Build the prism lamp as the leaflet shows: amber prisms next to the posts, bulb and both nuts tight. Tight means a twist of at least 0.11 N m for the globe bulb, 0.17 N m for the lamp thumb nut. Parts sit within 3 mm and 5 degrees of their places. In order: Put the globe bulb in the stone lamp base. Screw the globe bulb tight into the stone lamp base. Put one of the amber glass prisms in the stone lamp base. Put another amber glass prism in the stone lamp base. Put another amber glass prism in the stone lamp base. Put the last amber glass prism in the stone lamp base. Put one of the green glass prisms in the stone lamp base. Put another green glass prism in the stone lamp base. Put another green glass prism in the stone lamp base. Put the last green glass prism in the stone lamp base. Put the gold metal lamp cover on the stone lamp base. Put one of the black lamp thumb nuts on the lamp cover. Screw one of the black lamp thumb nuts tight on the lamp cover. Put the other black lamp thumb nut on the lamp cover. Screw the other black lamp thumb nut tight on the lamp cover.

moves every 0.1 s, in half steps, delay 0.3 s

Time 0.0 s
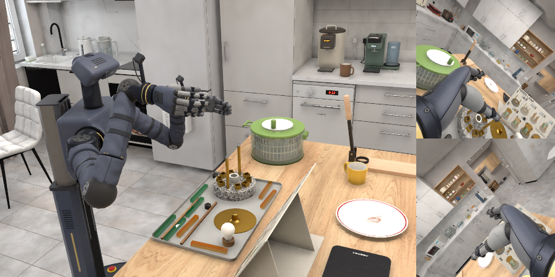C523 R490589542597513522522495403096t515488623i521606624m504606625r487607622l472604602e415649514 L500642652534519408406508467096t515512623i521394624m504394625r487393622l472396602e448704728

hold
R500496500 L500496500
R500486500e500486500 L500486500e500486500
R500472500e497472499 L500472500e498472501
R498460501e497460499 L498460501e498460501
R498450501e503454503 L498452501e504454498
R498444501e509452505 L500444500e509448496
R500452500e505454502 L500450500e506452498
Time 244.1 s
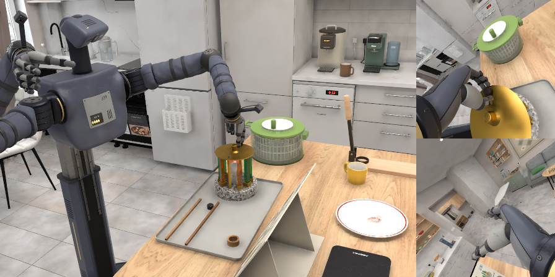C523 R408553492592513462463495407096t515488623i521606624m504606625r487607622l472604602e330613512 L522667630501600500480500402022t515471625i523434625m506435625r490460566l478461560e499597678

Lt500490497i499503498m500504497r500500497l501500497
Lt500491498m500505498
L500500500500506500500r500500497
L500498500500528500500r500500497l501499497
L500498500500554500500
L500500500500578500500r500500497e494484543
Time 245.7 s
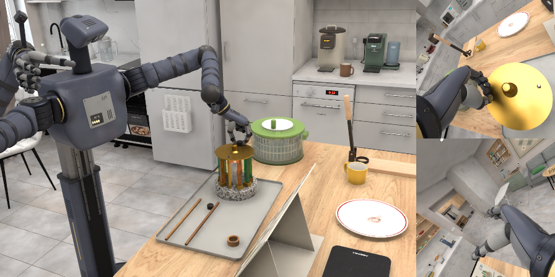C523 R408553492592513462463495407096t515488623i521606624m504606625r487607622l472604602e330613512 L522668630499600501401499514018t515470625i523436625m507437625r490458557l479460552e493600712

L500498498500578500500
L501498498500574500500
L501498498500574498500
L500498498498574499500e508516492
L500498498500576500500
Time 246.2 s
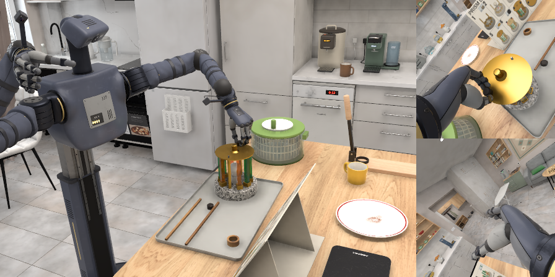C523 R408553492592513462463495407096t515488623i521606624m504606625r487607622l472604602e330613512 L522668631500600501442499582018t515470625i523436625m506437625r490458557l478459551e486606726

L500500498500582500500e524520465
L499500496500592500500
L499500496500600502500
L499500496500604502500
L497500497500604500500
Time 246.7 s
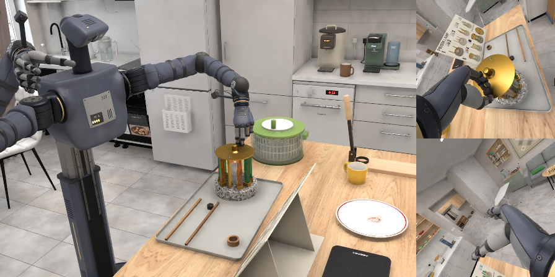C523 R408553492592513462463495407096t515488623i521606624m504606625r487607622l472604602e330613512 L523668631501600500508500600018t516470625i523436625m507437625r490458557l478459551e489610722

L497500497502602500500
L498498499502586500500e526500415
L498498499502566501500t497491497i500502500r500499499l500499499
L498498499502538500500
L496500499
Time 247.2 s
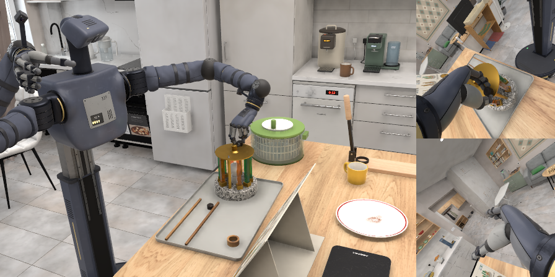C523 R408553492592513462463495407096t515488623i521606624m504606625r487607622l472604602e330613512 L523668630500600499584500554018t517470625i523436625m507437625r490458557l478459551e498612702

hold
hold
L498498499504498501500t498493498m500502499
L498498499504494501500t500498500i500501500m500501500
L498496499502476500500t500501500i500499500m500499500
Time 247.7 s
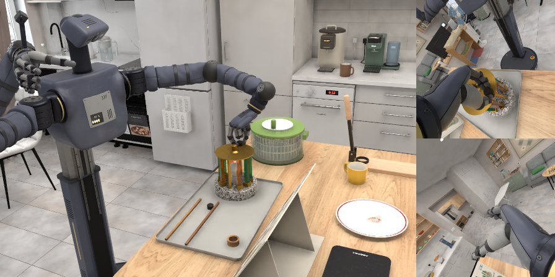C523 R408553492592513462463495407096t515488623i521606624m504606625r487607622l472604602e330612512 L523668630500600498597500526018t516470624i523436625m507437625r490457556l478458551e499612694

L498492499502452500500t500502500i500498500m500498500e490492542
L497492503502426500500t500503500i500496500m500496500e482492568
L497494503500408500500t500503500i500495500m500495500e473496587
L499496504500398500500t500504499m500494500r500502504l500502504
L499498504500396500500r500501504l500501503
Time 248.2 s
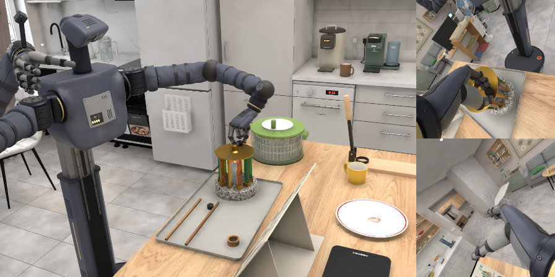C523 R408553491592513462463495407096t515488623i521606624m504606625r487607622l472604602e330612512 L523667630500600500590500544022t516473625i524435625m507436625r490457556l478458551e499612698

L499500502500402500500t499502500i500499500r500502507l501502506
L498502500498408500500l501501502
L498502499498414500500r500500504l500500502
L498500499500420500500r500500502l500500502e479490530
L500498500500422500500r500500502
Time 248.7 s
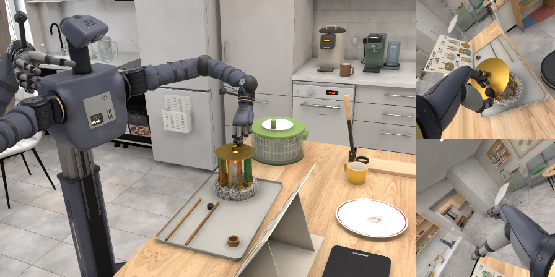C523 R408553492592513462463495407096t515488623i521606624m504606625r487607622l472604602e330613512 L523666630500600501523499597033t516477624i524430625m507429625r490459560l478460554e490611720

L500498500500422498500
L498502500500420500500r500500502l500500502
L500500500500416500500
L502500500500410500500
L501500498500402500500l501500501
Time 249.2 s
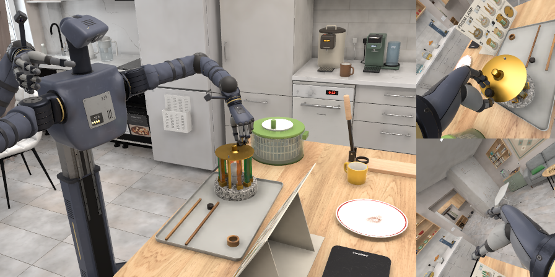C523 R408553492592513462463495407096t515488623i521606624m504606625r487607622l472604602e330613512 L522666630500600500444500583033t515478625i524430625m507429625r490459565l478461558e486610727

L501500498500398500500
L501500498500396500500
L500500500502396500500e539488401
L500500500502396501500
L500502500502396501500e525488405
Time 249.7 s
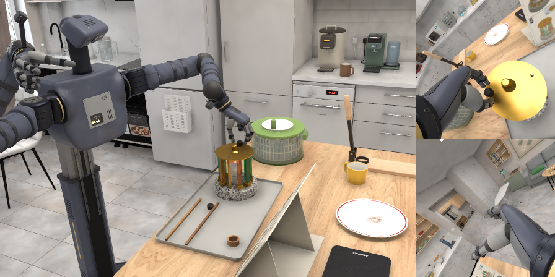C523 R408553492592513462463495407096t515488623i521606624m504606625r487607622l472604602e330613512 L522666630500600499402500520033t515478625i524430625m507429625r490459566l479461560e492609716

L498504500503396503500e517470403
L498502500503396503500e507448405
L498500500502402501500e499444416
L498504500502420500500e497466439
L500506500500444500500
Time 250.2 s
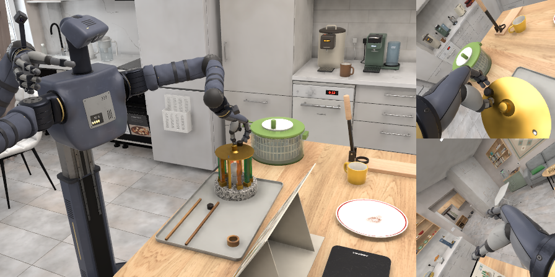C523 R408553492592513462463495407096t515488623i521606624m504606625r487607622l472604602e330613512 L522666630500600499433499425033t515478625i524430625m507429625r490459566l479461560e499602688

L500504502500472502500
L500502502
hold
hold
Lt500494500i500505500m500505500
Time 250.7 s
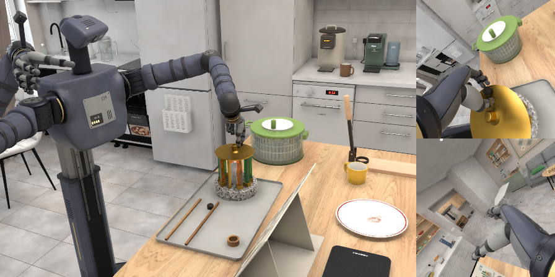C523 R408553491592513462463495407096t515488623i521606624m504606625r487607622l472604602e330613512 L522667630500600500480500402033t515478625i524430625m507429625r490459566l479461560e499598679

hold
Lt500494500m500505500
Lt500495500i500505500m500505500
Lt500495500i500505500m500505500
Lt500498500i500502500m499500500
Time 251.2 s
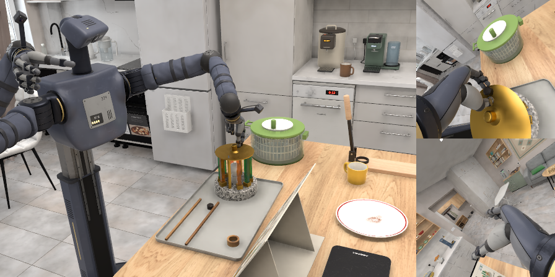C523 R408553491592513462463495407096t515488623i521606624m504606625r487607622l472604602e330613512 L522667630500600500480500402026t515474625i524433625m507433625r490459566l479461560e499598679

Lt500495498m499501499r500500499l500500499
Lt501491497i499503499m500503498r500500497l500500497
L500500500500510500500m500504498
L500500500500530500500t501491498i499505499m500505499r500500497
L500498502500556500500t500492498i499506498r500500497l501500498
